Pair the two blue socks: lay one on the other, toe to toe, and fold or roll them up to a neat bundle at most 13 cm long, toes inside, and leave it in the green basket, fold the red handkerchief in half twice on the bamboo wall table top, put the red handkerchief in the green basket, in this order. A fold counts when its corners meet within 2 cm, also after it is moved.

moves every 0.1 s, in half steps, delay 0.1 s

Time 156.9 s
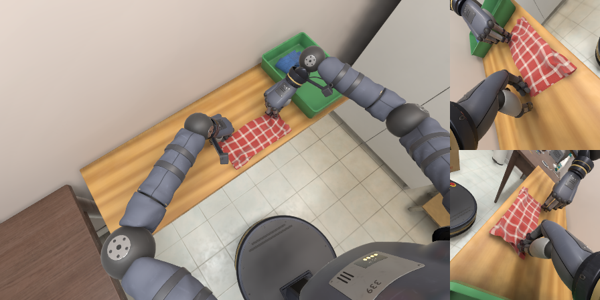C570 R545679353500600500418500443000t516545625i525547625m507550626r490543556l478542551e624635322 L493677326473596502422480441024t515472624i524433625m506434625r490460566l479461560e454611242

R500490500t499476500i499523501m500520500r500498508l501498507 L536466515500500489500i500499500m500498500e511490517
R499482503t499474500m499521500 L557476524500502483500e520496528
R497470510t499485500i499510499m499510500r500499505l500500502e497482510 L570482530498502479500
R494466528r500500502l500500501e484472513 L576486532497502477500i500501500
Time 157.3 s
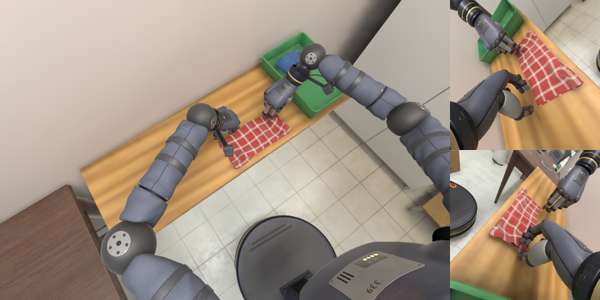C570 R545676353500600500418500443028t515526625i524568626m507569625r490541564l479539558e624634322 L500669329481598502420486442036t514478624i524427625m506427625r490460566l479461560e457608245

R491466547r500500501l500500501 L571484532499502477500
R489472548t500501500m500499500 L557490524499500481500
R492476540 L542492518499500487500
R496486521 L523496508
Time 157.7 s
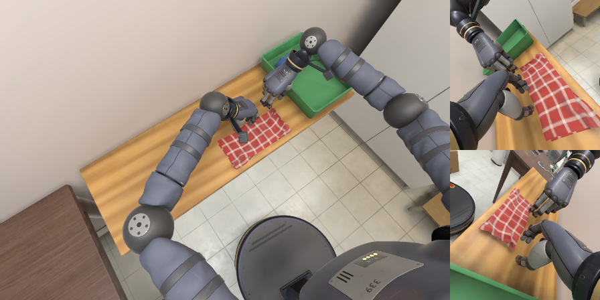C570 R543669361500600500418500443037t515521625i523572626m506573626r490541566l479539559e618627325 L516666336497600500418497443036t514479624i524428625m506427625r490460566l479461560e463612253

R499496507 L507498501501500497500
hold
hold
R499500498t500501500i500499500m500499500 L524502490t501498500i500502500m500503500
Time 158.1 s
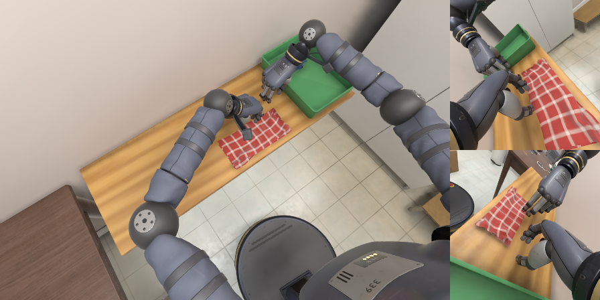C570 R543667364500600500418500443036t515521625i523572626m506572626r490541566l478539560e615625326 L519666337500600500418500443036t514479624i524428625m506427625r490460566l479461560e465613254

R500500496497500499500t500506499i500497499m500497499 L551504482503500503500t501494499m500503499r500500499
R501500493495500498500t500502500i500498500m500498500 L572504475t500498500i500502500m500502500r500501500
R501500491494500496500t500505499i500497499m500498499 L581502471503500503500t501493499i500503500m500503500r500500499l500500499
R502502488496500495500t500499500i501500500m501500500 L584506479506500504500t500501500i500501500m500500501r500500501l500501500e518488518
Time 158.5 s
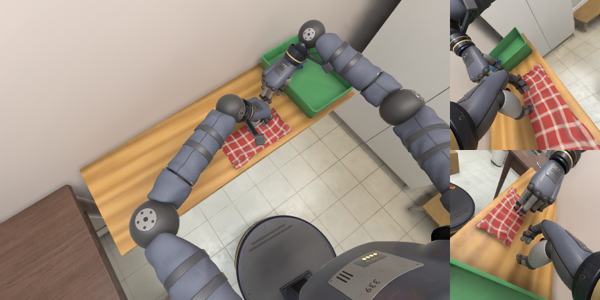C570 R543667363501600498418500443030t515525624i523570625m506570625r490541566l478539560e615625326 L529666334499600502418500443030t515475624i524430625m506430625r490460566l479461560e466612255

R504506483497500497500i500501500 L582510490r500499500l500500501e531490528
R507514474m500500501 L575516515503500501500i500499500m500499500l500500501
R511520469 L564520536
R510524472 L548524539
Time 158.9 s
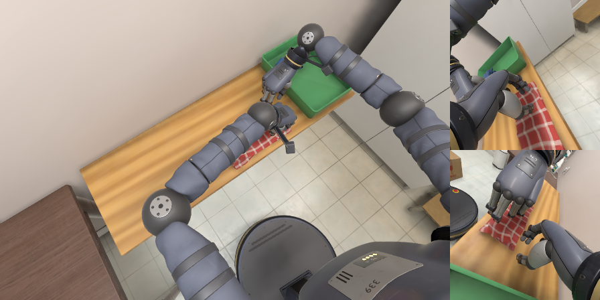C570 R544669359503600495418500443031t515524624i524570625m507570625r490541566l478539560e616627325 L546669332497600505418500443030t515475624i524431625m506430626r490459566l479461560e473611261

R506524478 L532522530r500501500
R503526486 L516526517
R500528494 L506528509
R499532498 L501532502
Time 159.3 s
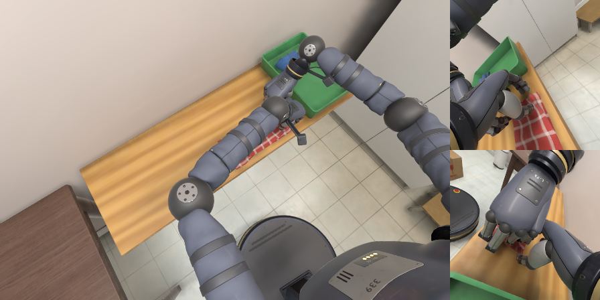C570 R545674355503600495418500443031t515524624i523570625m506570626r490541566l478539560e621632324 L554674339497600505418500443030t515476624i524430625m506430625r490460566l479461560e483615266

R500530500 L500530500
R500518500 L498518501
Rm500501500
hold
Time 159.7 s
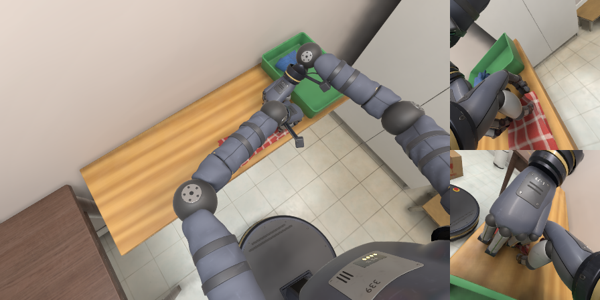C570 R545679354503600495418499443030t515524624i523570625m506569625r490541566l479539560e620634323 L554679339497600505418501443030t515476624i523431625m506430625r490460566l479461560e484618266

R503506501499500498500
R503506501t500502500i500498500m500500501 Lt500499500i500501500m500502500
R500506500t500510500i500490500m500491501 L497506499t500490500i500510500m500511500
R497506499t500511500i500489500m500490501 L495504498t500489500i500511500
R497506499t500504499i500498499m500499500 L491504495t500496499i500502499m500502499l500500499
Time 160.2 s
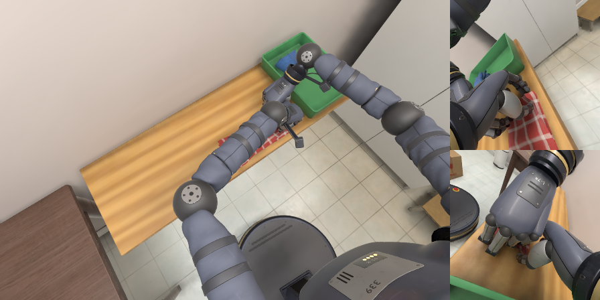C570 R545679354503600495418499443025t515527624i523567625m506567625r490541566l479539560e620634323 L554679340497600506418501443025t515474624i524432625m506434625r490460566l479461560e484618266

Rt502517494i499492497m500494497r500500498l500500498 Lt502484495i499508497m499508496r500499498l500500498
R497506499500500500500t503528488i498486495m499488495r500500497l501500497 L494504496t503472489i498514495m499514494r500500497l501500497
R497504497498500501500t504530486i498484494m499486494 L494502496t504470486i498517494m499516493r500500497e496492500
R497502497t502522489i498488496m499490496r500500497l501501497 L494500496t503479489i498512496m500510495r500500497l501499497
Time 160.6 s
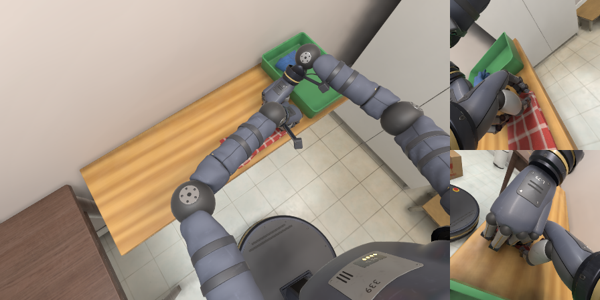C570 R544680354503600495418499443000t516543621i523557623m506557622r490541564l479539558e620634322 L553680339497600505418500443000t516457621i523443623m506445623r490460564l479461558e483619265

R497502497t502521490m500491496r500500497 L494502496t502481491i498511496r500500497
R495502498t502519491i498489496m500492497l500500498 Lt502484493i498510497m499509497r500500497l501499498
R495504498500500500500t501517493i498490497r500500497l500500498 L495502498t501486494m499508497r500500497l500500498
Rt500512495i499491497m500495498l500500498 Lt501490496i498508498m499507498l500500498
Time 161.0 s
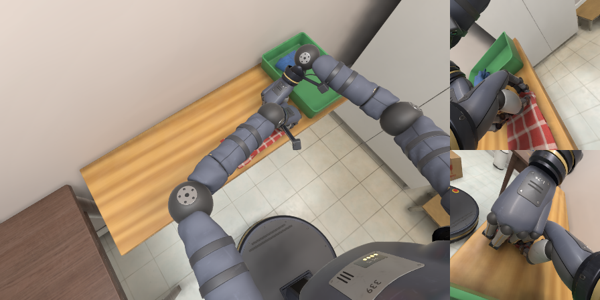C570 R543679353502600494418499443000t517544621i523557624m506555623r490540561l479540555e619634322 L552679338497600505418500443000t516456621i524443624m506445623r490460561l479460555e482617265

Rt500508497i499493498m500497499r500501497l500501498 Lt500494498i499506498m500504498r500499497l500500498
Rt499504499i500495499m500498500l500501498 Lt500497499i499503499m500503499l500499498
R500504500t499501500i499497499m500500501r499501498 Lt499500501i500502500m500501500
Rt499499501i500498500m500501501r499501499l500501499 Lt499501501i500501500r499499499l500499499
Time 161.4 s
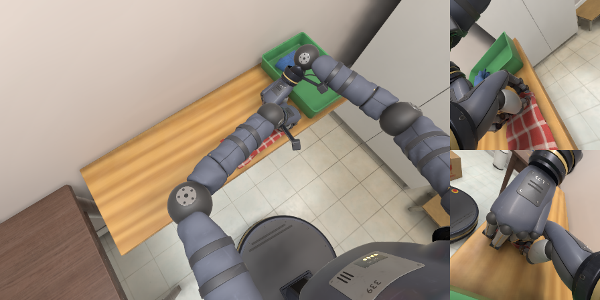C570 R543679353502600494418498443000t517543622i524556625m506555623r491541557l479541552e619634322 L552679338497600505418500443000t516457622i523444624m506446624r490459557l479460552e481617264

Rt500507498i499495499m500497499r499501500l500500501 Lt500494498i499504499m500504499r499499501l500500501
Rt501517493i498490497m500493497r500501501 L497504499t502483493i498509497m499509496
Rt502522490i498488495m500491495r500501500 Lt502478490i498512495m499511494r500499500l501500500
Rm499490495r500501499l500500499 Li498512495r500499499l500499499
Rt501522489i497487495m499490495l500501499 Lm500511494r500499498
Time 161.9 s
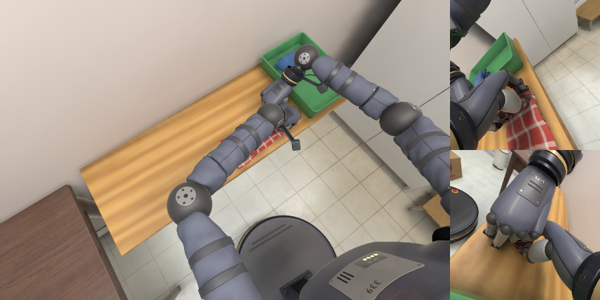C570 R543679353502600494418498443000t517543623i524555625m506554624r490543557l478541552e619634322 L552679338497600505418501443000t516457622i523445625m505447624r490458558l479459552e481617264

Rt501522489
Lt503479490l500500499
hold
Rt502523489r500500499
R494496496 L494494496
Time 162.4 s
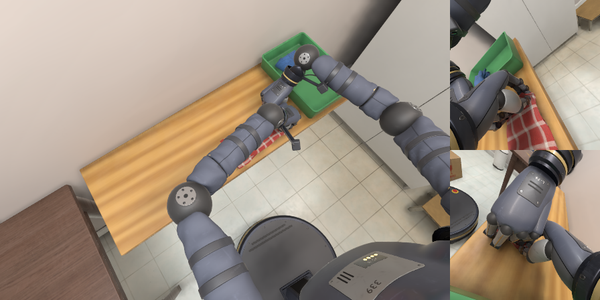C570 R543679352502600494418498443000t517543623i523555625m506553623r490543556l478542551e619634322 L552679338497600505418500443000t516457622i523445625m506447624r490457556l478458551e481617264

R485482489 L487480488
R478468483502500499500 L481468484
R475462480i498486494m500490495 L477464481
R471464477503500497500 L474464478
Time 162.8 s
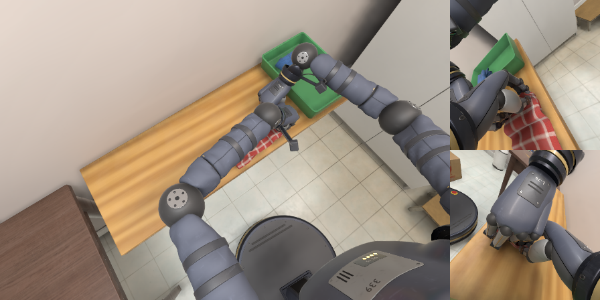C570 R539675350503600495418499443000t517543623i523556625m506553623r490543556l478542551e619633323 L549675335497600505418500443000t516457622i523445625m506447624r490457556l478458551e477615263

R467466477504500494500e481482508 L468466474503502497500
R461468473504500494500e476478510 L461468473504502494500
R458468470504500494500 L456468471503500492500
R458470472504500494500 L458470472503500492500e453488459
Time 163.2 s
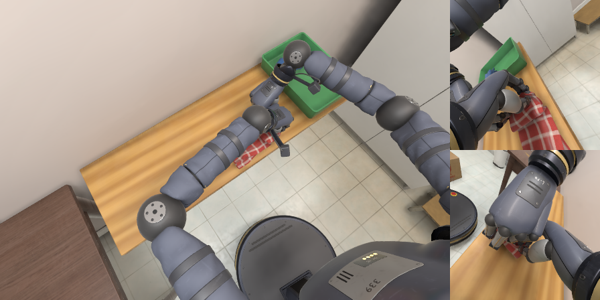C570 R532667344507600497418504443000t518543623i525555625m507553624r490543556l478542551e615630324 L541667330500600508418504443000t516457622i523445625m506447624r490457556l478458551e468612257

R464474476504500494500 L466474475504500494500
R478482483503500497500 L478484483503500497500i497512495
R491492493 L491494493
hold
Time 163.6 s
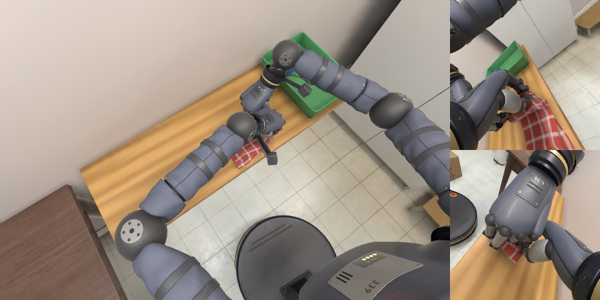C570 R525662340510599500418508443000t518543623i525555625m507553624r490543556l478542551e609627325 L535663325504599510418509443000t516457622i523445625m506447624r490457556l478458551e460611249

hold
Li499513495
R497502497501498497500 L497500497
R483504485503498497500 L481504486501500497500
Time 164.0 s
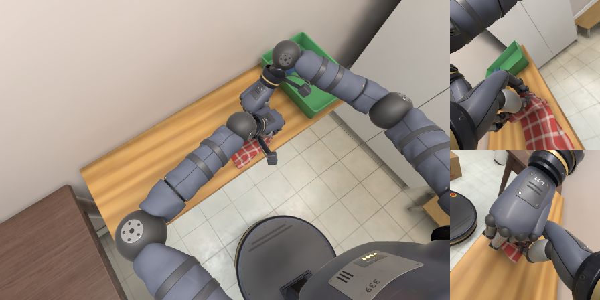C570 R525663340510599500418508443000t518543623i525555625m507553624r490543556l478542551e608627325 L535663325504599510418509443000t516457622i524445625m506447624r490457556l478458551e460611249

R468508474505500496500 L466508475504500494500t502478490
R459512469504500494500 L457510468506500493500
R457512468504500494500 L456512466504502494500m499512494
R463514472504500494500 L463516472504502494500t502478489
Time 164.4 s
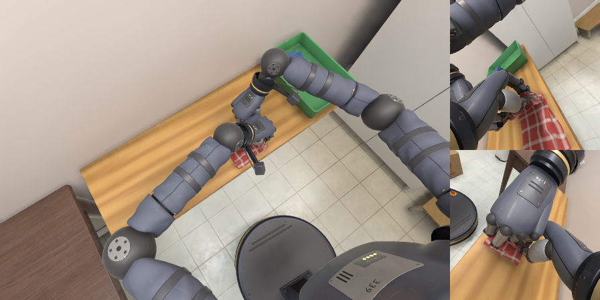C570 R518665334514599503419513443000t518543623i525555625m507553624r490543556l478542551e603627324 L527664320507599513418513444000t516457623i525445625m506447624r490457556l478458551e455613242

R467516477506500493500 L469518476503500492500
R470520480505500491500 L469520478503500492500
R473522481505498491500 L472522479505500491500
R473520481506498493500 L473522481506500493500e487514462
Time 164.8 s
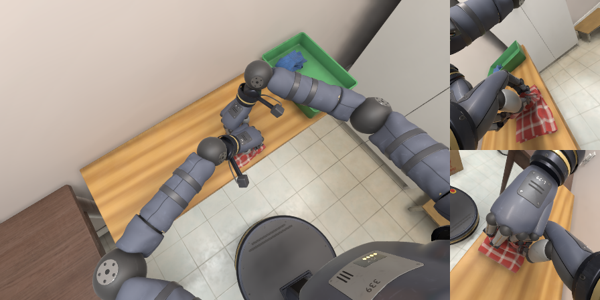C570 R511669329520598506420520443000t518543623i525555625m507553624r490543556l478542551e594627321 L520668315513598516419520445000t516457623i525446625m506447624r490457556l478458551e450617232

R473522481506500493500 L475522480506502493500e487512462
R475522482504500494500 L475522482504502494500
R479520485505500496500 L479520485504500494500i496513495
R488510492 L488510492
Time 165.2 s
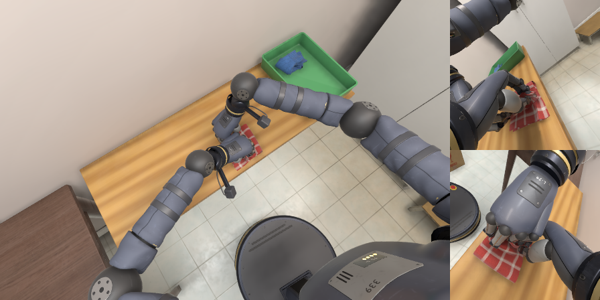C570 R506673326525596510422526443000t518543623i525555625m507553624r490543556l478542551e587627318 L515673311518596520420526446000t516457623i525446625m506447624r490457556l478458551e447621223

hold
Lt503477489m499512494
Li497513494
hold
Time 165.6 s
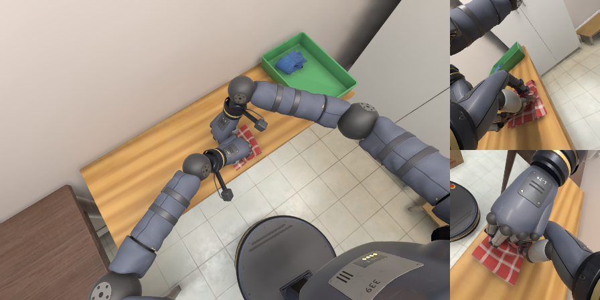C570 R505674325525596511422527444000t518543623i525555625m507553624r490543556l478542551e586627317 L514674310519596521420527446000t516457623i523446625m508447624r490457556l478458551e447622221

hold
R497502499504498494500 L494502496502500495500
R492508497508498488500 L488506492506500489500
R487512494509500485500 L485510489509502485500
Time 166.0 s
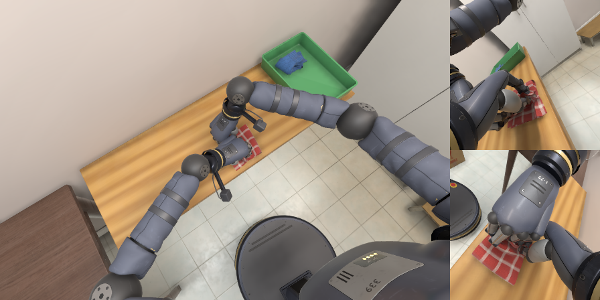C570 R505675325528595513423530444000t518543623i525555625m507553624r490543556l478542551e585626317 L513674310521595522421530447000t516457623i523446625m509447624r490457556l478458551e446623220

R486514493509500485500 L485510489511502485500
R492510497509498490500 L491506493508500488500
L497502497
R501500502
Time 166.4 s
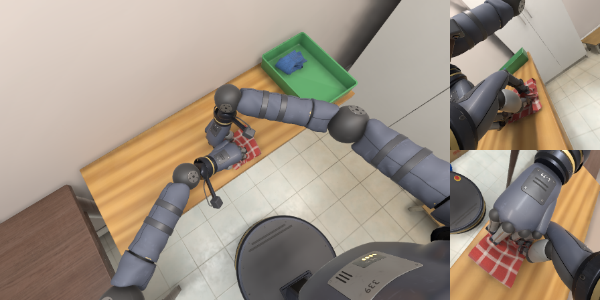C570 R503677324537591519427541446000t518543623i525555625m507553624r490543556l478542551e578624314 L511676308531591528424541450000t516457623i523446625m509447624r490457556l478458551e447630213

hold
L499500498
Rm498490495
R501496502t499517492i496491496m498494496r500500501l501499501 L501496497t501483492i498509496m497509495r500500501l501501501
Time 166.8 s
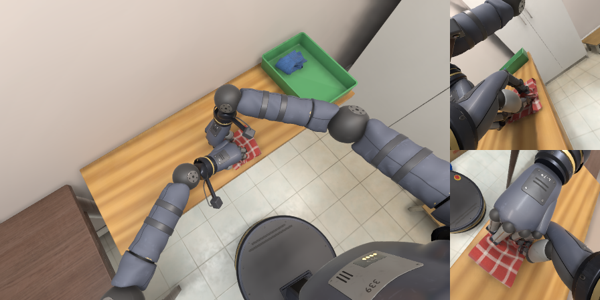C570 R503677324537591519427541446000t518543623i525555625m507553624r490543556l478542551e577624314 L511676309531591528424541450000t516457623i523446625m509447624r490457556l478458551e447630213

R501494502t498500499i498502499m499505500r500499504l501498503 L501492497t500500499i500498499m498498499r500501504l501501504
R488494492499500503500t497485501i499511500m500514501r500498508l500499505e489488500 L489492489499500503500t499514501i500488500m499487500r500502509l500501505
R473494481497500503500t498481502i500512500m500515502r500499505l500499504e481478495 L472494479498500505500t499518502i500486501m499485501r500502507l501502507
R467486477497502508500e487476499 L463492472498498505500t499516502i500488501m499487502r500501505
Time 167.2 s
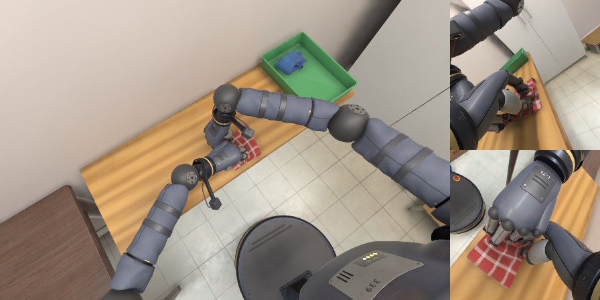C570 R501676323536592518426540445011t516536623i524562625m506562624r490541562l478540555e577623314 L509675307529592527423540449010t516464623i523439625m507439624r490459562l478460555e446629212

R473476481496504512500r500500502l500500502e501480508 L463488472495496504500t500507501i500496500m500495501
R493464492494506517500t500498500m500501500e529486523 L463480474488486507500m500499500r500500501
R510456504492508523500r500500502 L464472476479474513500
R523456508492512527500r500500502l501500501 L462466475474464517500
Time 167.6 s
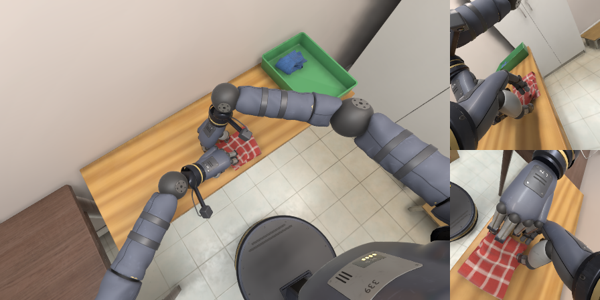C570 R496670320527595514421530447029t515525624i524569625m506569625r490541564l478540558e577619316 L500672300523595523426532441029t515475625i523432625m506431625r490460566l479461559e443623205

R528464504491516530500 L455464475473460518500
R530478501489524531500r500499501e589542522 L452470483477456513500
R536492498489532532500l500499501e598554514 L450480494482454509500
R541500494489538532500 L451488507485452506500
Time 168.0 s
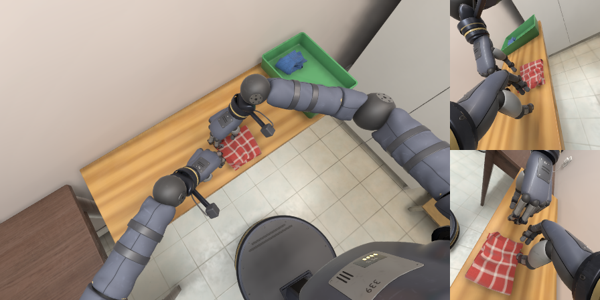C570 R502663320505600505409507459029t515525624i524569625m506569625r490540566l479540559e595624322 L490665296506599510446512417028t515475625i523432625m506431625r490460566l479461559e440611200

R543502493488538533500 L452494515488450503500
R544504491490538534500 L451496518493448503500
R542506487492538533500 L451496518493450503500e501494513
R539512478496538532500 L460496514493458503500e500490517
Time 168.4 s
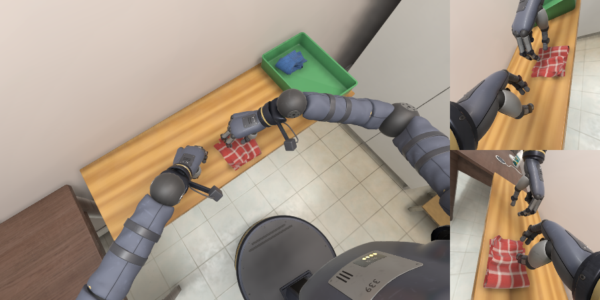C570 R510664318480598500403480488029t515525624i524569625m506569625r490540566l478539559e618635322 L478664299501600503481504402028t515475625i523432625m506431625r490460566l479461559e439609200

R537518470501540530500 L471498509494470502500
R536520466506542530500 L485498506498484501500
R536520466508542529500
R536520466508542529500
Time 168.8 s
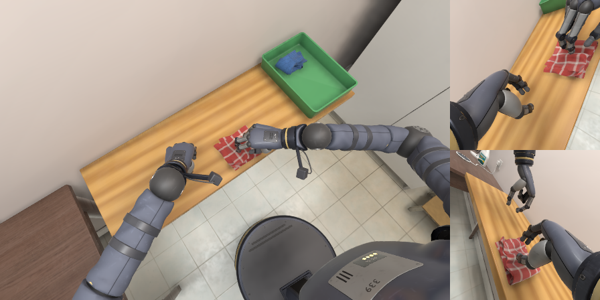C570 R517667312459590510411457516029t515525624i524569625m506569625r490540566l478539559e636649311 L473663300500600500500500400028t515475625i523432625m506431625r490460566l479461559e439607203

R534520467508540529500
R526518474505534524500 L500500500
R519514484504526516500
R510510492503514507500
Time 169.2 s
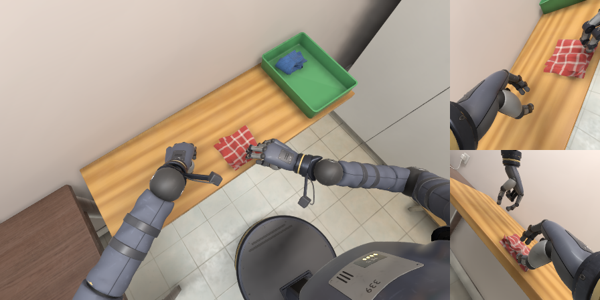C570 R524670306447580527428440536029t515525624i524569625m506569625r490540566l478539559e644667286 L473663300500600500499500400028t515475625i523432625m506431625r490460566l479461559e439608203

hold
R500502500500502500500
hold
R500500500
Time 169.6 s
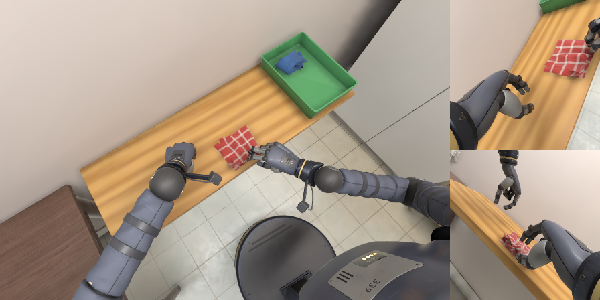C570 R525671305446579530431439539029t515525624i524569625m506569625r490540566l478539559e645671278 L473663301500600500499500400028t515475625i523432625m506431625r490460566l479461559e439608203

R499498503
R499496518494502491500 L510502509498510501500
R496492538488506481500 L523504519496524502500
R493486557482508471500 L532508530494536502500
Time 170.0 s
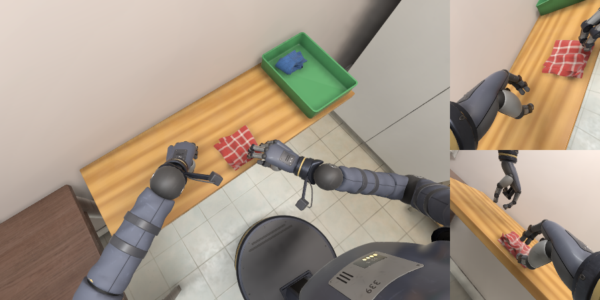C570 R525670308450582528429443541029t515525624i524569625m506569625r490540566l478539559e644670281 L474663301500600500494499400028t515475625i523432625m506431625r490460566l479461559e439608204

R492484566479510465500 L540508535493546503500
R492486566475510465500 L543508537493548503500
R491492564471508466500 L543508537493548503500
R490502560467504472500 L543508537493548505500
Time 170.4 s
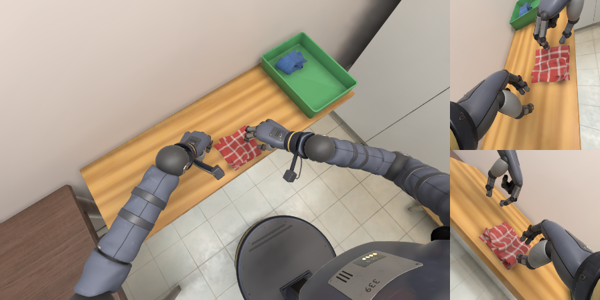C570 R524668322474595515422470554029t515525624i524569625m506569625r490540566l478539559e631664297 L483665309496600495461494408028t515475625i523432625m506431625r490460566l479461559e442608216

R488512555461502479500 L543508537493548505500
R490516545464500485500 L540508534493548503500
R492516533469500489500 L535508527494548502500
R495520519483500494500 L535514527495536504500e531504556
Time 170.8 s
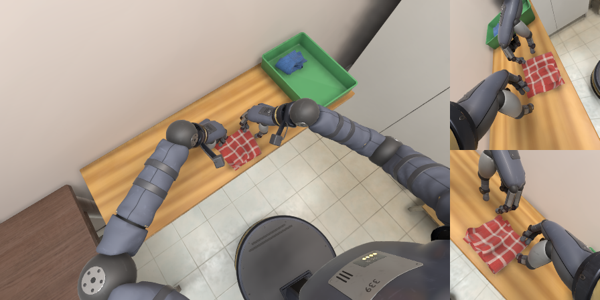C570 R522671332489599489419498559029t515525624i524569625m506569625r490540566l478539559e620656307 L492667317491599491431487429028t515475625i523432625m506431625r490460566l479461559e447610231

R497526508495500498500 L539524532495522504500e535506555
R501532502 L535528529497516503500e532508547
R500532500 L526530522499512503500e526514533
R500522500 L512530513
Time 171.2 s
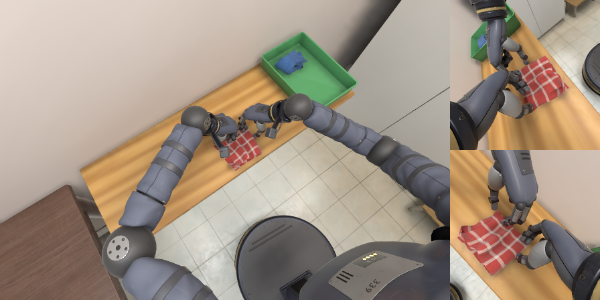C570 R522677333491598484419503559029t515525624i524569625m506569625r490540566l478539559e618656307 L499673323487599490420483443028t515475625i523432625m506431625r490460566l479461559e455612242

L503530503501502502500
Rt500502500 L500520500
Rt500506499i499498500m500498500r500500498l501500499 L500506500
Rt501510498i499496499m500496499r500500497l501500497 L500500500
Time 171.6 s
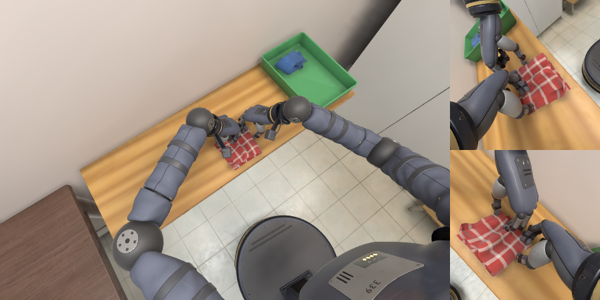C570 R521678334491598484420502559027t515526624i524569625m506568624r490540566l478539559e619657306 L500678324486598490419483444028t515475625i523432625m506431625r490460566l479461559e457615245

Rt501507498r500500497
Rt500502500i500498500r500500497l501500497
Rt499498501i500500501m500501501r500500497 L495500498
Rt499497501l500501498 L489500494
